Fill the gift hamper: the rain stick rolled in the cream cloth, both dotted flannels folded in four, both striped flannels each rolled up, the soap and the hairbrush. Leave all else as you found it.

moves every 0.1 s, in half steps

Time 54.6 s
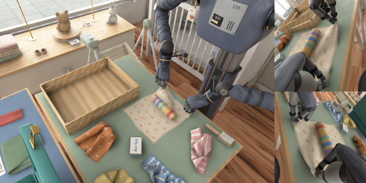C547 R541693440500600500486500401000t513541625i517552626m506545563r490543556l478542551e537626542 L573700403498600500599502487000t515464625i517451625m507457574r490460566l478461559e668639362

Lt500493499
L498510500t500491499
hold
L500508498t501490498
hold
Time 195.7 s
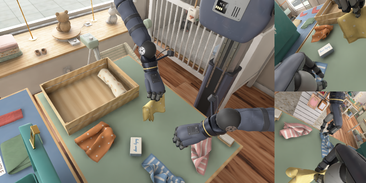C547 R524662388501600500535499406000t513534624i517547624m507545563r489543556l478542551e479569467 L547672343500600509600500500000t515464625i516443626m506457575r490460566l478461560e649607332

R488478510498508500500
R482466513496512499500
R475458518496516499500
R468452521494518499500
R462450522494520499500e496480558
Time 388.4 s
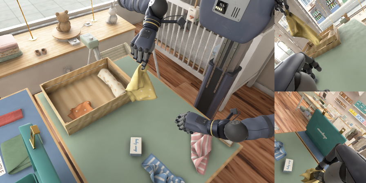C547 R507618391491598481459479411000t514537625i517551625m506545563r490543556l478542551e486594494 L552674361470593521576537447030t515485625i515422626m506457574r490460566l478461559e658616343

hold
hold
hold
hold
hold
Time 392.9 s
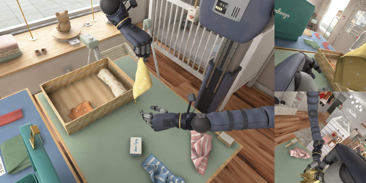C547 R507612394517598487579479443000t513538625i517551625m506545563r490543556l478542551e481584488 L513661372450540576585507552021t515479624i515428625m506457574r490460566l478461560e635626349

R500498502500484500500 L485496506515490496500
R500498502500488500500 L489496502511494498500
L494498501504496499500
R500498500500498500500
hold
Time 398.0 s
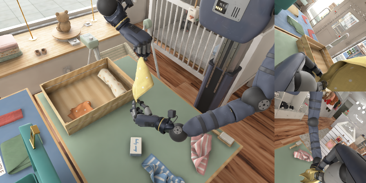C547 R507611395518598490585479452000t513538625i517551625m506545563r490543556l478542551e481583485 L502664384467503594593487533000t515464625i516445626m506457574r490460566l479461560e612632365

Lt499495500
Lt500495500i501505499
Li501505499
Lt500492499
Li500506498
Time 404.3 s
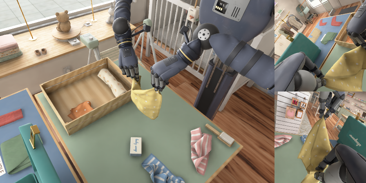C547 R502642398524596486507484402000t513538625i517551625m506545563r490543556l478542551e487589508 L520619364496599489598506520000t514459625i516447626m506455563r490457556l478459551e609582322

R516538478502516498500 L498478510470502495500
R516538478502516498500 L498478510472504495500
R516536478502516498500 L500480510472504495500
R513534480502516498500e505520483 L501482508474502496500
R513528482502514498500 L501484506479502494500
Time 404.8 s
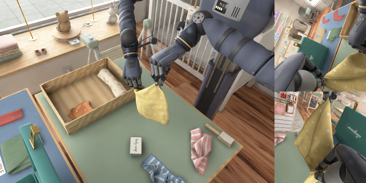C547 R505652393524596485492486401000t513538625i517551625m506545563r490543556l478542551e488595503 L520613365499594465598507516000t514459625i516447626m506455563r490457556l478459551e598577325

R510522487500510498500 L499488504485502495500
R506514491500506498500 L499492504488500498500
L500496502494500499500
hold
hold
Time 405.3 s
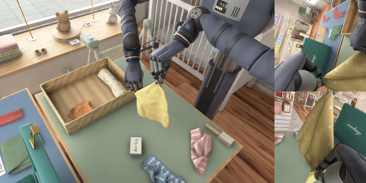C547 R506654391525596484489487402000t513538625i517551625m506545563r490543556l478542551e489598501 L519612365500591459599506515000t514459625i516447626m506455563r490457556l478459551e594575326

R502500500 L502500500
hold
hold
hold
Rt504520493i503483493
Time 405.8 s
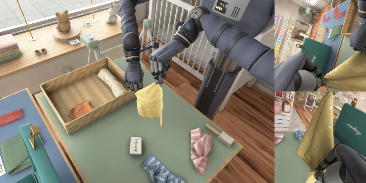C547 R507654391525596484489487402000t513538625i517551625m506545563r490543556l478542551e489598501 L520612365500591459599506515000t514459625i516447626m506455563r490457556l478459551e595575326

Rt503509496i501495497m500499503r500499502l500499501
Rt502492499i498515501m500499506r500499504l500499503
Rt502483500i498524501m500498509r500498509l501498507
Rt502481500i498522499m500500504l501498507
Rt500488500i499511499m500500502
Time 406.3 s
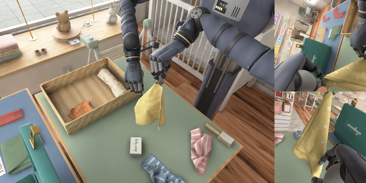C547 R507654391525596484489487402021t515522624i515573625m506543570r490541565l479539558e489598501 L520612365501591459599506515000t514459625i516447626m506455563r490457556l478459551e595575326

Rt500496500m500500502r500500502
Rm500500504l500500501
Ri500499500m500500502
Rm500501502
hold
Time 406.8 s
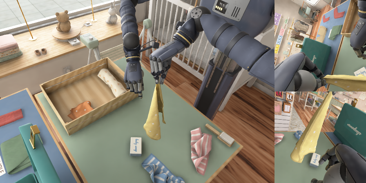C547 R507654391525596484489487402024t515520624i515574625m506544574r490541566l479539560e489598501 L520612365501591459599506515000t514459625i516447626m506455563r490457556l478459551e595575326

Rm500500501
hold
hold
hold
hold
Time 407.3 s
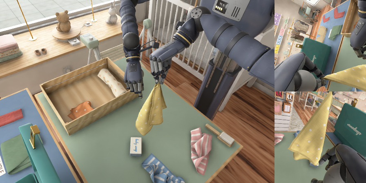C547 R507654391525596484489487402023t515520624i515573625m506543574r490541566l479539560e489598501 L520612365500591459599506515000t514459625i516447626m506455563r490457556l478459551e595575326

R499492506498504500500
R498482512498510498500
R497474520497516495500
R496470524495520493500
R500478522493524493500
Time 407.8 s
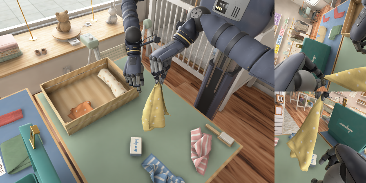C547 R506649395526594478476484404023t515520624i515573625m506543574r490541566l479539560e491597507 L520612365500591459599506515000t514459625i516447626m506455563r490457556l478459551e595575326

R507490517491526492500
R510500514489528492500
R510502514489528494500
R512502514491528494500
R512500514491528492500
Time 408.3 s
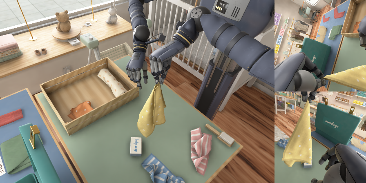C547 R508648399524590463451478415023t515520624i515573625m506543574r490541566l479539560e499603516 L520612365501591459599506515000t514459625i516447626m506455563r490457556l478459551e595575326

R512500512491528492500
R512502512491528494500
R514502512489528494500
R514502512489526494500
R514502512489526494500e552534519
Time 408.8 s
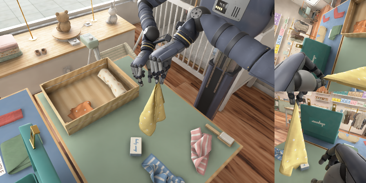C547 R511648401519584450431475432023t515520624i515573625m506543574r490541566l479539560e512613523 L520612365501591459599506515000t514459625i516447626m506455563r490457556l478459551e595575326

R514502512491526494500
R514500512491526492500
R513500510491524494500
R511502508492518497500
R509502506496512497500
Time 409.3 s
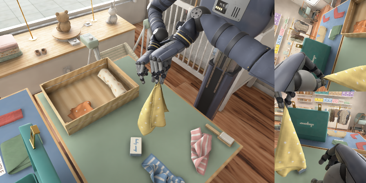C547 R514648404512579440418474449023t515520624i515573625m506543574r490541566l479539560e526621526 L520612365500591459599506515000t514459625i516447626m506455563r490457556l478459551e595575326

R506500503498506498500
hold
hold
hold
R500500500
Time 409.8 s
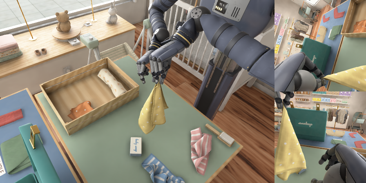C547 R515648404511579440416475451023t515520624i515573625m506543574r490541566l479539560e528622526 L520612365501591459599506515000t514459625i516447626m506455563r490457556l478459551e595575326

hold
hold
hold
hold
hold
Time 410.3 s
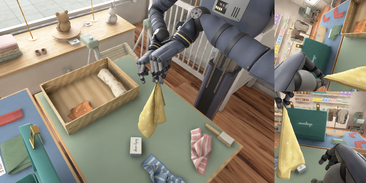C547 R515648404511579440416475451023t515520624i515573625m506543574r490541566l479539560e528622526 L520612365500591459599506515000t514459625i516447626m506455563r490457556l478459551e595575326

hold
hold
hold
hold
hold
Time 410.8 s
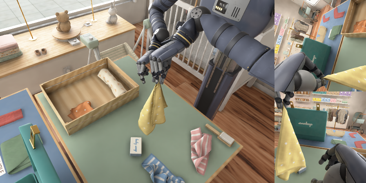C547 R515648404511579440416475451023t515520624i515573625m506543574r490541566l479539560e528622526 L520612365500591459599506515000t514459625i516447626m506455563r490457556l478459551e595575326

hold
hold
hold
hold
hold
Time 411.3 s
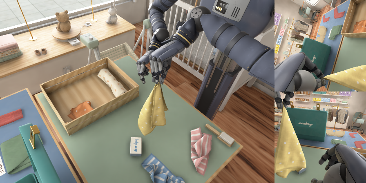C547 R515648404511579440416475451023t515520624i515573625m506543574r490541566l479539560e528622526 L520612365500591459599506515000t514459625i516447626m506455563r490457556l478459551e595575326

hold
hold
hold
hold
hold
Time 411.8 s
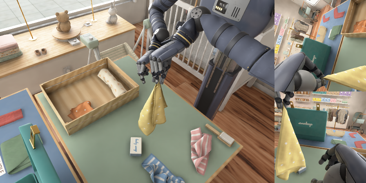C547 R515648404511579440416475451023t515520624i515573625m506543574r490541566l479539560e528622526 L520612365500591459599506515000t514459625i516447626m506455563r490457556l478459551e595575326

hold
hold
hold
hold
hold
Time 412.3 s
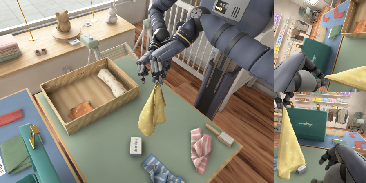C547 R515648404511579440416475451023t515520624i515573625m506543574r490541566l479539560e528622526 L520612365500591459599506515000t514459625i516447626m506455563r490457556l478459551e595575326

hold
hold
hold
hold
hold
